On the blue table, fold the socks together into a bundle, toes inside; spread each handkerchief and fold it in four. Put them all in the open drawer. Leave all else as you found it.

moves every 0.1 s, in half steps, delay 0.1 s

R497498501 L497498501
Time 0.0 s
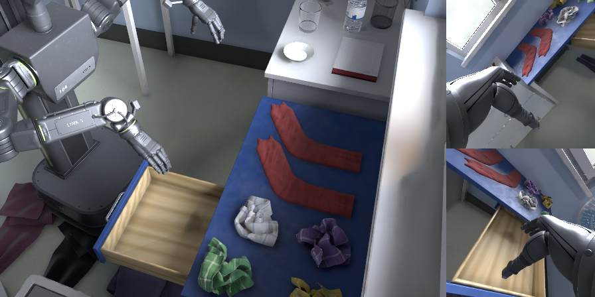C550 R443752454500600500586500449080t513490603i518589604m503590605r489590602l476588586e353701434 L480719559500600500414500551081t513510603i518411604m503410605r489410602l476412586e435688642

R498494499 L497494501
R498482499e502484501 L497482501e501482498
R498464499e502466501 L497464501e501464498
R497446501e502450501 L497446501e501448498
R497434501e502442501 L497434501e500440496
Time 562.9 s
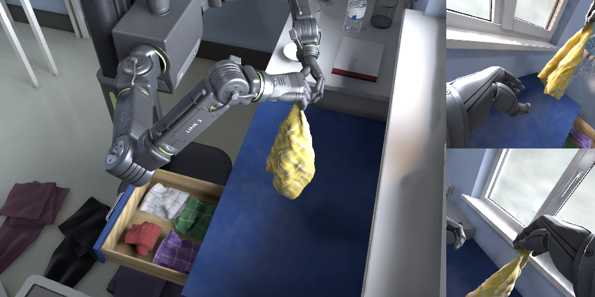C550 R538670433541587528590456505000t513539605i519543606m504542607r490539602l477540592e443690406 L550713478447555436423500563029t513482605i518440605m503440605r489440602l477438592e547690596

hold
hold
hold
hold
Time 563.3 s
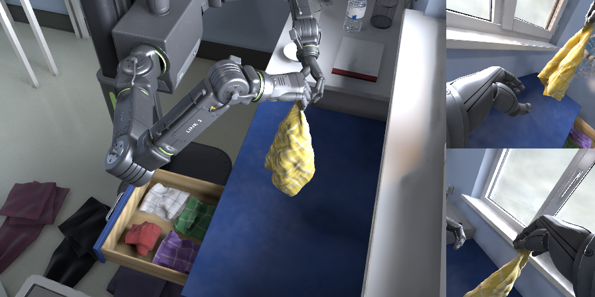C550 R538670433541587528590456505000t513539605i519543606m504542607r490539602l477540592e443690406 L550713478447555436423500563029t513482605i518440605m503440605r489440602l477438592e547690596

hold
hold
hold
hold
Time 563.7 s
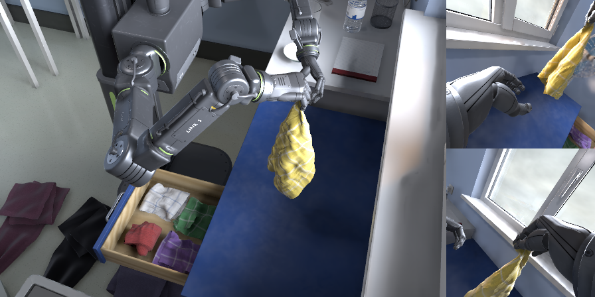C550 R538670433541587528590456505000t513539605i519543606m504542607r490539602l477540592e443690406 L550713478447555436423500563029t513482605i518440605m503440605r489440602l477438592e547690596

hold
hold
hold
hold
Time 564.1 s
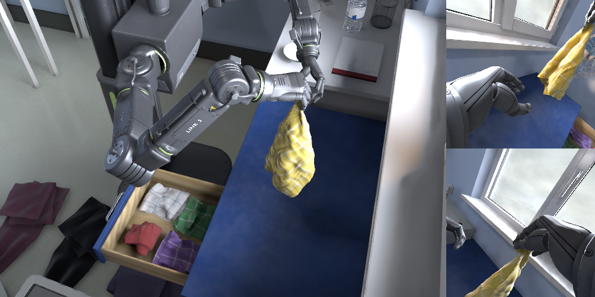C550 R538670433541587528590456505000t513539605i519543606m504542607r490539602l477540592e443690406 L550713478447555436423500563029t513482605i518440605m503440605r489440602l477438592e547690596

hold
R499494506499494497500
R497490512499488494500
R496484518498478492500
R495480523499472490500e509502501
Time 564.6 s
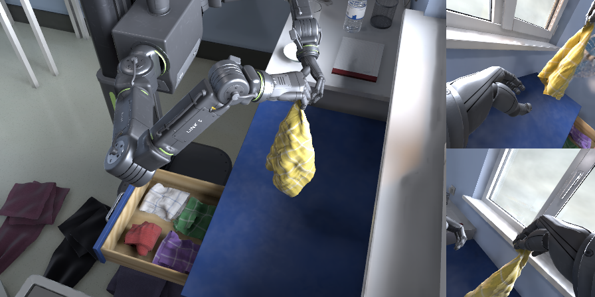C550 R538670433542586529589455507000t513539605i519543606m504542607r490539602l477540592e443690406 L550713478447555436423500563029t513482605i518440605m503440605r489440602l477438592e547690596

R494478525500466488500e513502501
R493476526501464487500e518502502
R493476526499464486500
R495476527498464487500
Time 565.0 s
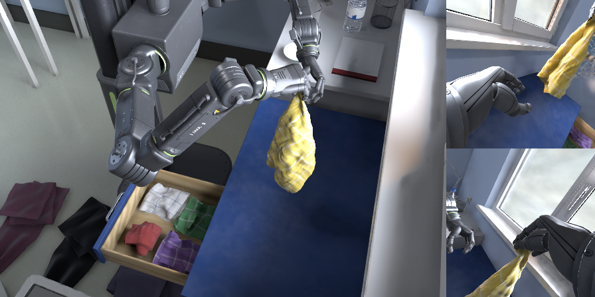C550 R537667437541584536584450522000t512539605i518543606m504542607r490539602l477540592e445690406 L550713478447555436423500563029t513482605i518440605m503440605r489440602l477438592e547690596

R495478527498464487500
R495476527498464487500
R495476527499464486500
R495476527499464486500
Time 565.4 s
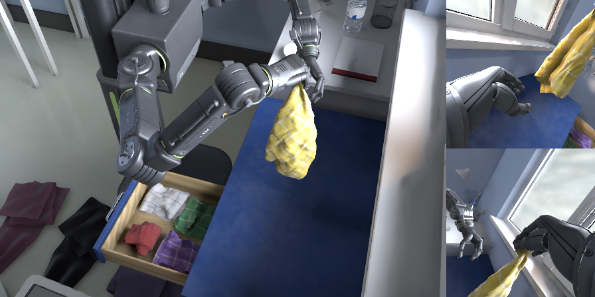C550 R537663441539581543573444539000t512539605i518543606m504542607r490539602l477540592e450691407 L550713478447555436423500563029t513482605i518440605m503440605r489440602l477438592e547690596

R496478526498464487500
R495478527498464487500
R495476527498464487500
R495476527500464488500
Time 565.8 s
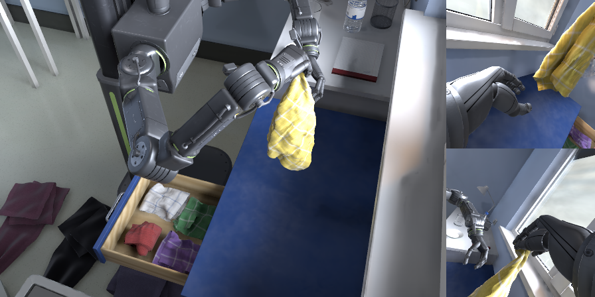C550 R536659446535579551560439553000t512539605i518543606m504542607r490539602l477540592e457692408 L550713478447555436423500563029t513482605i518440605m503440605r489440602l477438592e547690596

R495476527500464488500e546494517
R495476527499464486500e540484515
R495478527499464486500e536478515
R495476527499464486500e525464513
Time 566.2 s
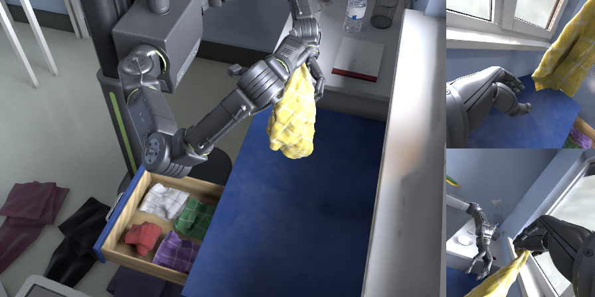C550 R535656450530577557543436563000t512539605i518543606m504542607r490539602l477540592e464691410 L550713478447555436423500563029t513482605i518440605m503440605r489440602l477438592e547690596

R496478530498464487500e510446511
R497476528498466487500e496424510
R494480525499472490500e488424509
R494484517501480491500e486436508
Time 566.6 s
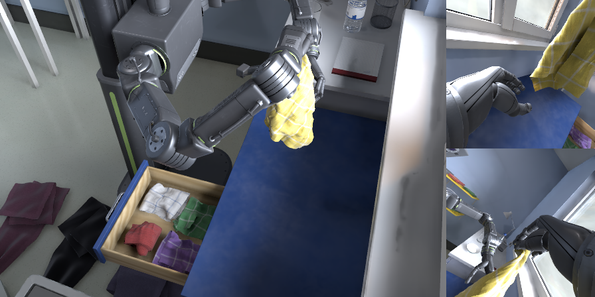C550 R535652455523575562524434571000t512539605i518543606m504543607r490539602l477540592e466683412 L550713478447555436423500563029t513482605i518440605m503440605r489440602l477438592e547690596

Re490460505
hold
hold
hold
